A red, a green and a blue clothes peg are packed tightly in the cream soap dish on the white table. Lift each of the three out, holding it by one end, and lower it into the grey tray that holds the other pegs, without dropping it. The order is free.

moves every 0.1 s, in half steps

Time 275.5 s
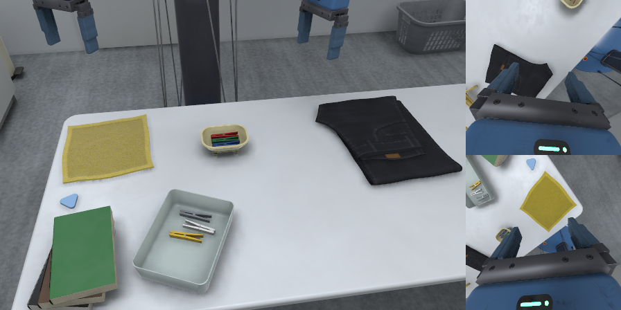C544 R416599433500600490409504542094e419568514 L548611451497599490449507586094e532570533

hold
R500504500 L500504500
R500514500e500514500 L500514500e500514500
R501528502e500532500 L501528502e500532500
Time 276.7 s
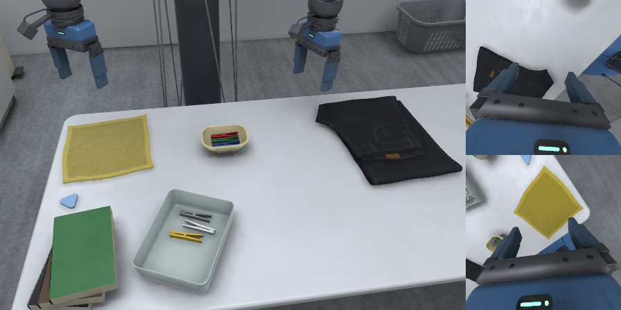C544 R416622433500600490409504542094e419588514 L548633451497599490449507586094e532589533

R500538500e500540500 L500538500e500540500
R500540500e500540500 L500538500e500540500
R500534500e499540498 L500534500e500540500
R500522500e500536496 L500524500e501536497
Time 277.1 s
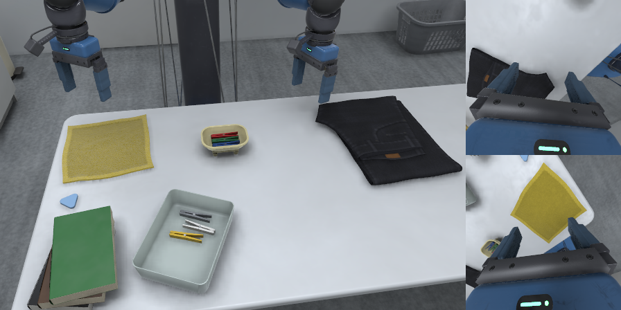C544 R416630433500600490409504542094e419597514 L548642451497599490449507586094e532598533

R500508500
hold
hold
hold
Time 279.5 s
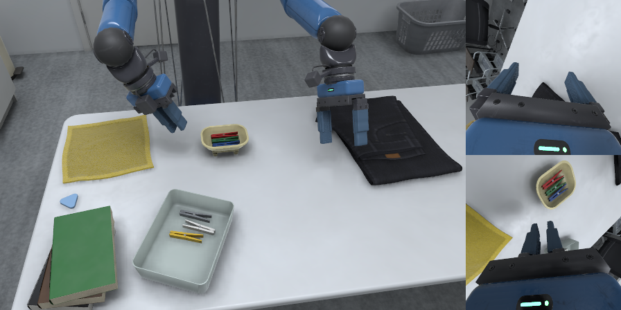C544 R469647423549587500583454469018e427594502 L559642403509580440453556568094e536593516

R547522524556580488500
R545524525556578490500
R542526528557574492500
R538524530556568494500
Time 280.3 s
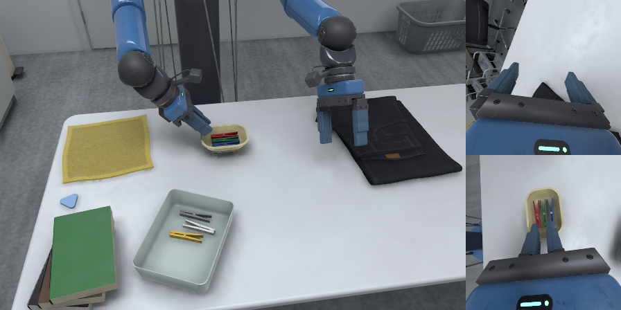C544 R484655433561579510518499402018e430594503 L559642403509580440453556568094e536593516

R501500502
R500500500
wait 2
R500498500
Re500508504 Le500506500
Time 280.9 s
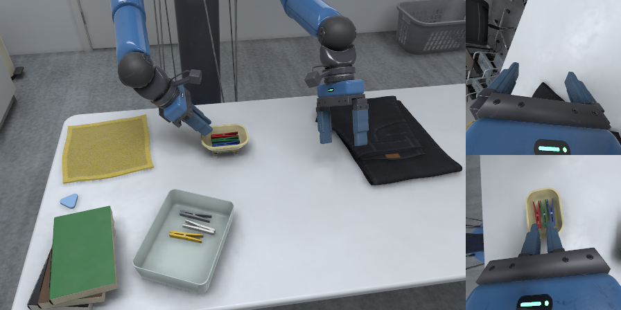C544 R484655433561578510516500401018e430594503 L559642403509580440453556568094e536593516

L500498500
Re498518505 Le500516500
R500498500e498524505 Le500520500
Re498526505 Le500524500
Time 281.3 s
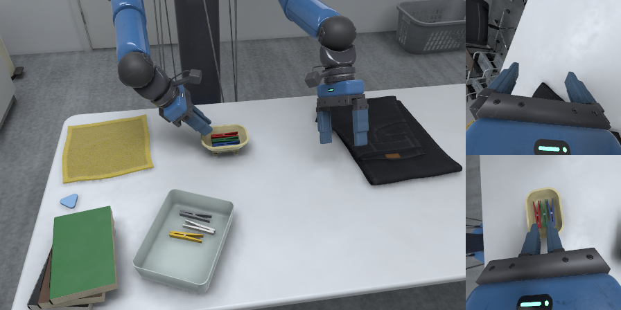C544 R484655433561578510516500401018e429598504 L559642403509580441453556568094e536597516

Re500526504 Le499522498
Re500530504 Le499526498
Re500532504 Le501530497
R500498500e499536503 Le501532497
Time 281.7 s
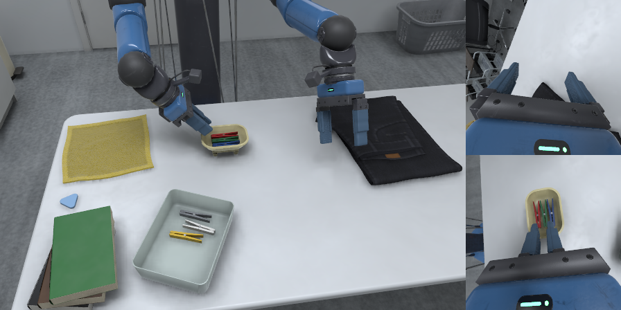C544 R484655433561578510516500401018e429604505 L559642403509580440453556568094e536603516

Re499538503 L500498500e500534496
Re500538500 Le501536493
Re500540500 Le501536493
Re499540498 Le501536493
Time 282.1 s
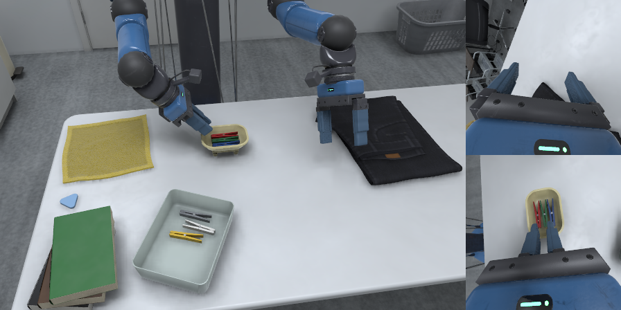C544 R484655433561578510516500401018e429613505 L559642403509580441453556568094e537611514

Re501540497 Le501536491
Re500540496 Le503536490
Re500540496 Le502536488
Re502538495 Le502534488
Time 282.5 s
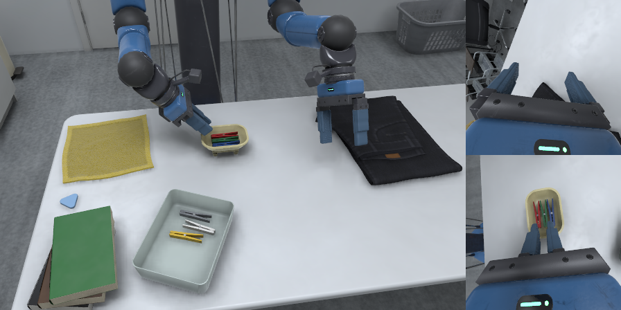C544 R484655433561578510516500401018e429622504 L559641403509580440453556568094e537619512

Re501536493 Le502534488
Re501536493 Le504532488
Re501536493 Le504532488
Re503536490 Le503532486
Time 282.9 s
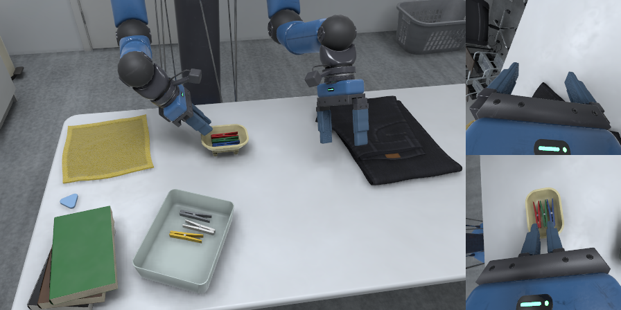C544 R484655433561578510516500401018e430630502 L559641403509580440453556568094e538626509

Re503536490 Le503532486
Re503536490 Le503530486
R500500500e502534488 Le503530486
Re503530490 Le503526486
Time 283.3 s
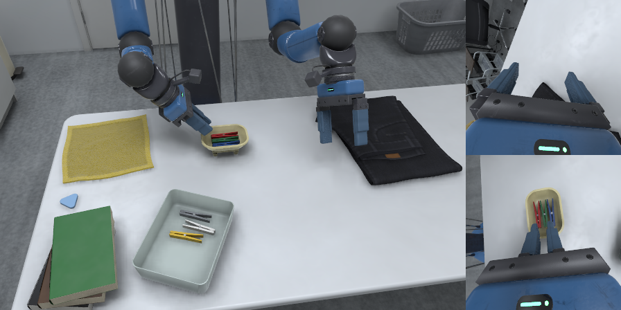C544 R484655433561578510516500401018e430638500 L559641403509580440453556568094e539633506

R500500500e503524490 L500500500e502522488
Re501520493 Le503518490
Re501518493 Le501516491
Re500516496 Le502514495
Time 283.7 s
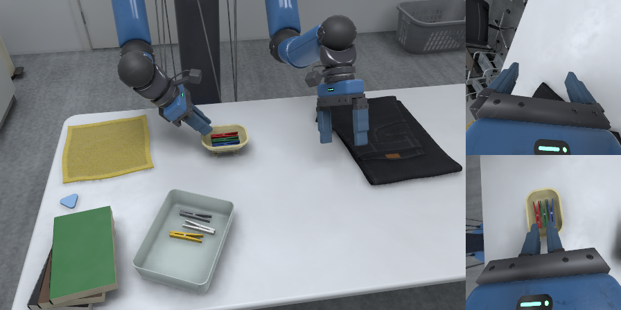C544 R484655433561578510516500401018e431643498 L559641403509580440453556568094e539637504

L498502501
Re501508497 Le501508497
R500502500
hold
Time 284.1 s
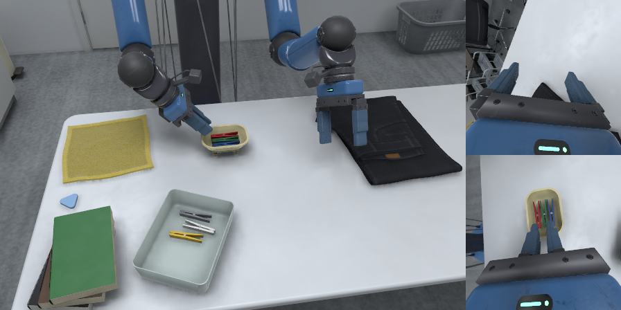C544 R484655433561578510516500401018e431645497 L559642403509580441453556568094e539639503

hold
hold
R510508503500502500500
R520516502500504500500
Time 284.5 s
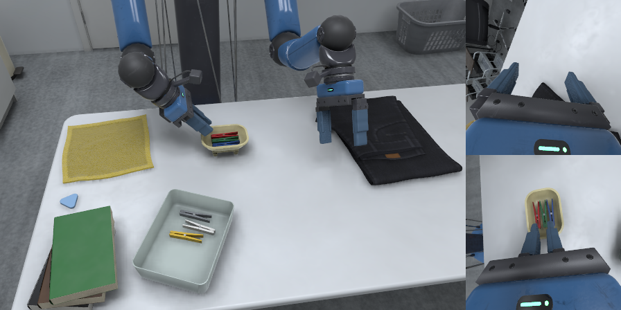C544 R485656433562578510516500401018e431645497 L559642403509580440453556568094e539639503

R528526499498504501500
R528532499498504501500
R518530501
R504524500
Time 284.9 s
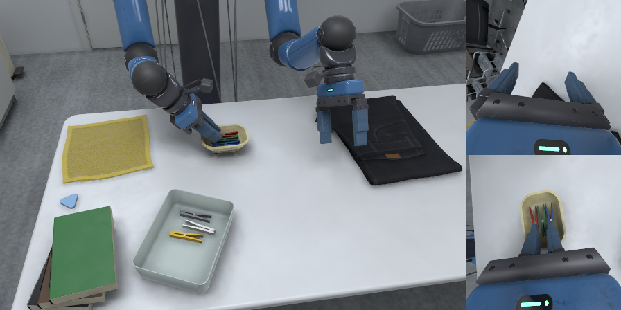C544 R490662433561579508513500401018e433646500 L559642403509580440453556568094e539639503

R500514500
hold
hold
R500510500500500500514
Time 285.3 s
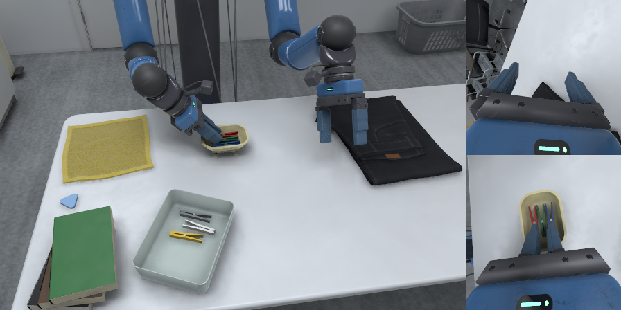C544 R490663433562578507513499401018e433646500 L559641403509580440453556568094e539639503

hold
hold
hold
R499510503
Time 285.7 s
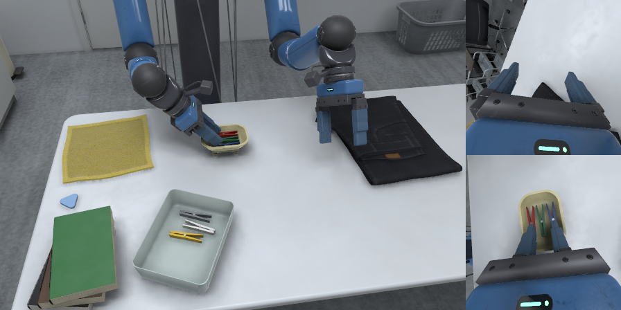C544 R490663433562578507513499401031e433646500 L559642403509580440453556568094e539639503

R499502503
R499494503
hold
hold
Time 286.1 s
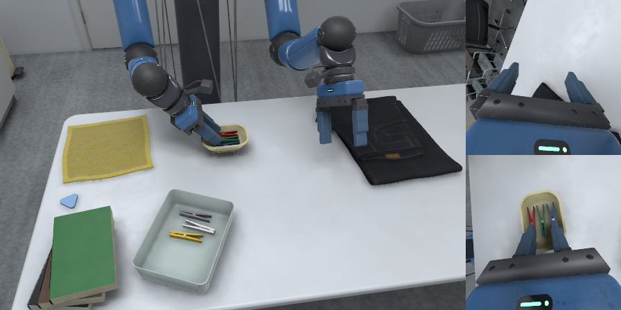C544 R490662433562578507513499401032e433646500 L559642403509580441453556568094e539639503

R500498500500500500482 L501498502
hold
R500500500
hold
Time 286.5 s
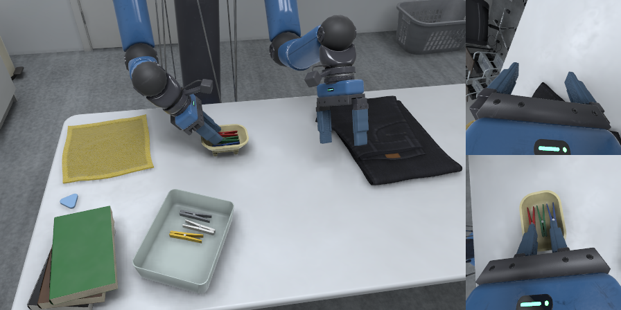C544 R490662433562578507513499401028e433646500 L559642403509580440453556568094e539639503

hold
hold
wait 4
R500502500
hold
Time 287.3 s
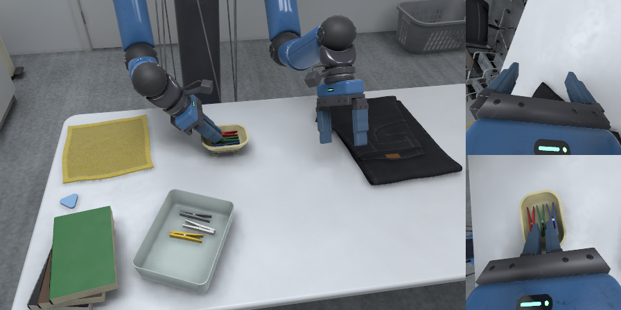C544 R490663433562578507513499401014e433646500 L559642403509580440453556568094e539639503

R499506503
R499510503
R500510500
hold
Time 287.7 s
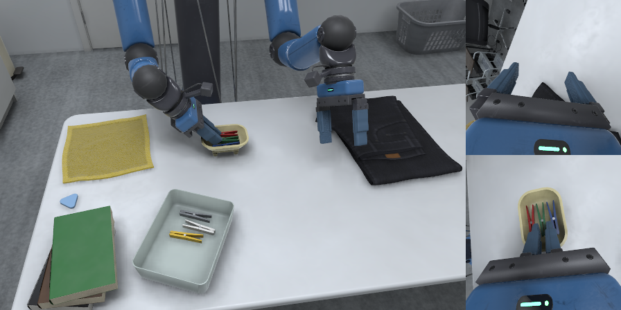C544 R490664433562578507513499401014e432646500 L559642403509580440453556568094e539639503

R500502500 L500500500
R500500500501500502486
hold
hold
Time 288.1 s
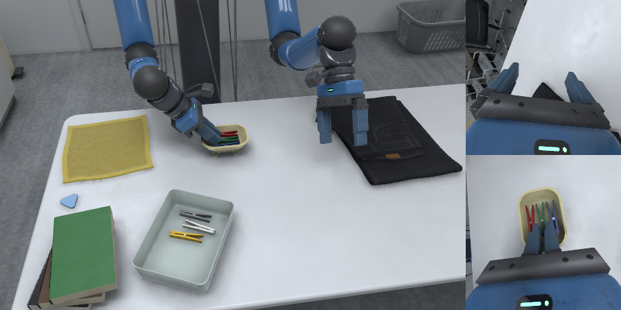C544 R490664433561579508513500401011e433646500 L559642403509580440453556568094e539639503

hold
hold
hold
R501482502
R500462500
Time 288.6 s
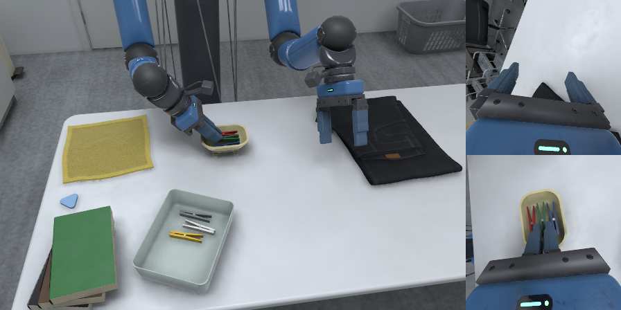C544 R490662433561579508513500401010e433646500 L559642403509580440453556568094e539639503

R498442490502504499500
R497430477502508499500
R493446451500518500500
R490472428499530498500
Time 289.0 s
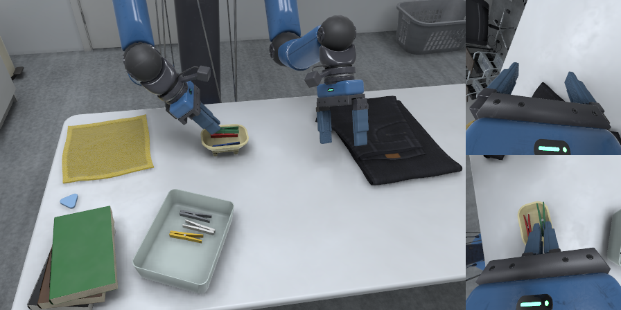C544 R489650425562578502502500400010e434642493 L559642403509580440453556568094e539639503

R487490417499536498500
R487496417498536501500
R487498417498536501500
R487500417497536499500
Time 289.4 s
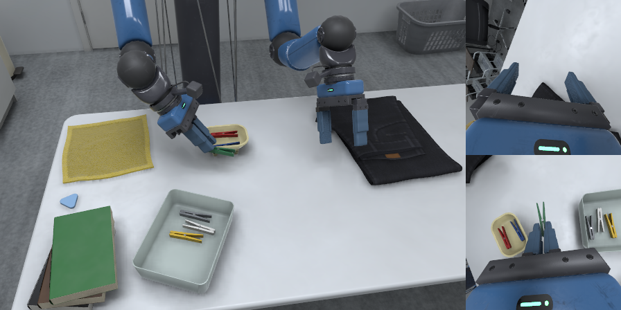C544 R486649406560578485475500403010e434637487 L559642403509580440453556568094e539639503

R487500417499536498500
R487500417500536500500
R487500417498534501500
R487500417498534501500
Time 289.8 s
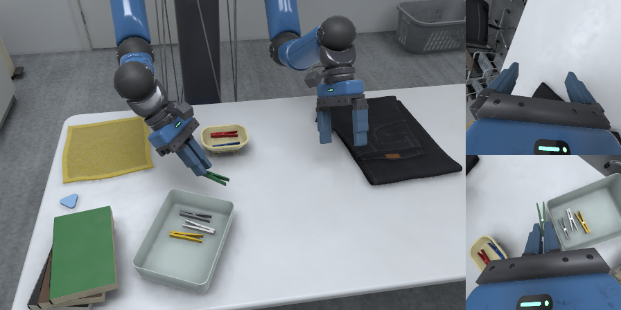C544 R484649390556578471454501411010e435631480 L559642403509580440453556568094e539639503

R486500417497536499500
R486500417497536499500
R486500417498536501500
R487502417498536501500
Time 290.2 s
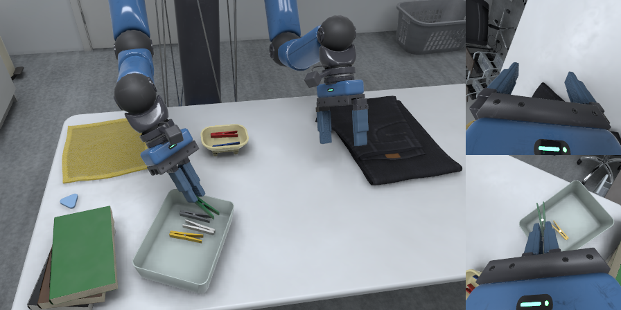C544 R481649369545577455429500429010e436622472 L559642403509580440453556568094e539639503

R487510417498534501500
R487516421498528501500
R489520442498518501500
R494522464500510500500
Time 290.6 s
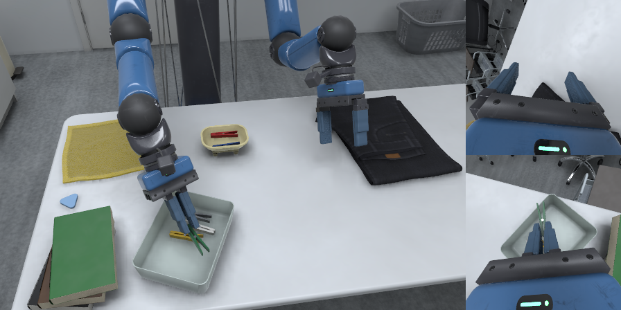C544 R479653354536577448418500443010e439608463 L559642403509580440453556568094e539639503

R498518484
R498510496
hold
R500502500
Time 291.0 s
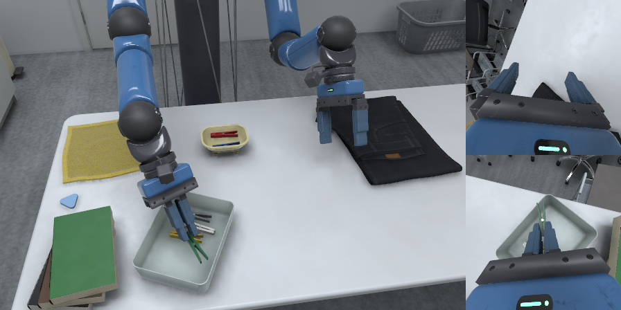C544 R478655352536577448417500444010e439603461 L559642403509580440453556568094e539639503

R501502502
hold
hold
hold
R500498500 L500498500
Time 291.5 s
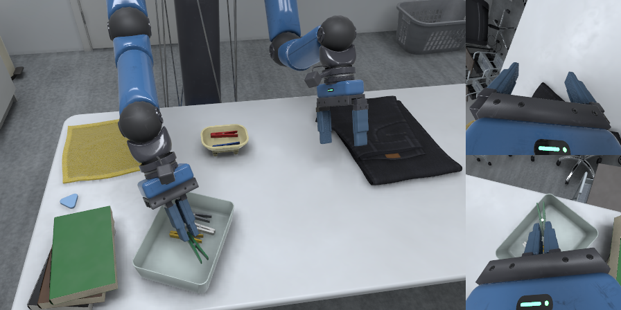C544 R478655353536577448417500444010e439603461 L559642403509580440453556568094e539639503

Re499518503 Le501508493
Re502528504 Le503514490
Re499526503 Le503514490
L500498500
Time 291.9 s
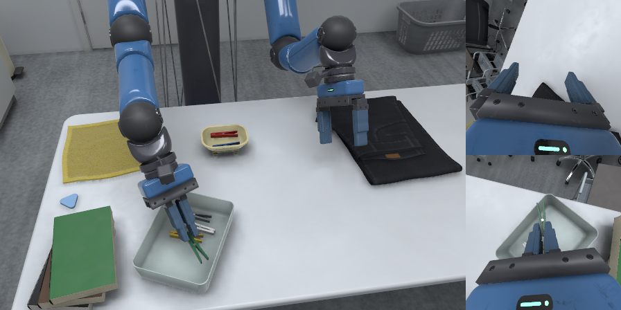C544 R478655353536577448417500444010e439607461 L559642403509580440453556568094e540641501

hold
hold
hold
hold
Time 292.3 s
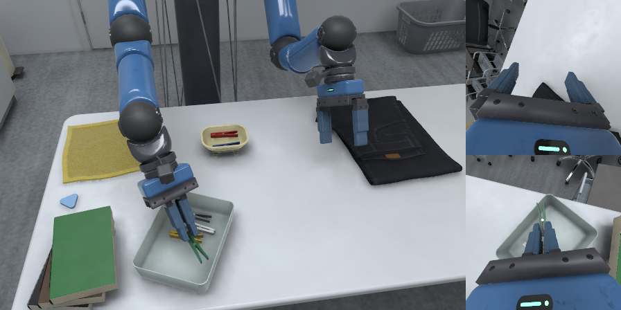C544 R478655353536577448417500444010e439607461 L559642403509580440453556568094e540641501

R496508506498502501500
R496518510
R497532510
R497540503
